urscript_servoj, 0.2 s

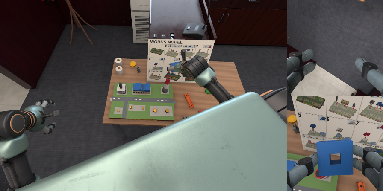R joints -13 35 123 13 -71 121, 489 -380 250, 62 -18 -76, -22 -97 5, 49, tips 0 -33 145, 12 33 147, -12 33 146. L joints -6 16 139 14 -105 3, 426 267 305, 46 0 -89, -88 16 -45, 66, tips 0 42 145, 12 -41 147, -12 -41 147. Torso joints 888. Base. Camera 112 -23 830, 43 -18 -89, -38 -92 0
servoj([-0.2216, 0.6186, 2.1427, 0.2217, -1.2399, 2.1170]) # right
rq_move(156) # right
set_thumb([0.000, -0.033, 0.145]) # right
set_index([0.012, 0.033, 0.147]) # right
set_middle([-0.012, 0.033, 0.146]) # right
servoj([-0.1009, 0.2763, 2.4285, 0.2376, -1.8287, 0.0526]) # left
rq_move(122) # left
set_thumb([0.000, 0.042, 0.145]) # left
set_index([0.012, -0.041, 0.147]) # left
set_middle([-0.012, -0.041, 0.147]) # left
set_torso([0.888])
set_base([0.000, 0.000, 0.0000])

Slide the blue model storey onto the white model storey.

servoj([-0.2197, 0.6240, 2.1353, 0.2290, -1.2340, 2.1175]) # right
rq_move(187) # right
set_thumb([0.000, -0.019, 0.142]) # right
set_index([0.012, 0.023, 0.145]) # right
set_middle([-0.012, 0.023, 0.144]) # right
servoj([-0.0946, 0.2541, 2.4249, 0.2177, -1.8366, 0.0339]) # left
rq_move(121) # left
set_thumb([0.000, 0.043, 0.145]) # left
set_index([0.012, -0.042, 0.147]) # left
set_middle([-0.012, -0.040, 0.147]) # left
set_base([-0.021, 0.043, 0.0400])
